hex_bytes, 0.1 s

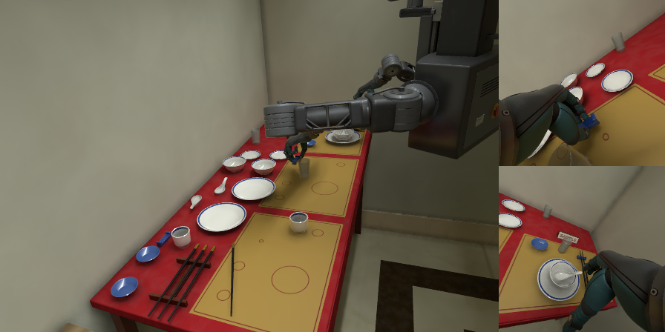R 489 497 1525, 0 100 0, -61 0 79, 96, tips 15 -12 123, 21 106 124, 4 106 125, -13 107 122. L 129 611 1286, -9 100 4, 93 10 -36, 14, tips 15 -31 124, 24 -60 125, 6 -60 125, -10 -42 56. Base. Camera 1435, -5 44 90, 99 11 0

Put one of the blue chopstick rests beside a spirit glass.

80080080080080080000080080080080080080080080080080080080081181F897801801810FF4800800800800800800800800800800800800800800800
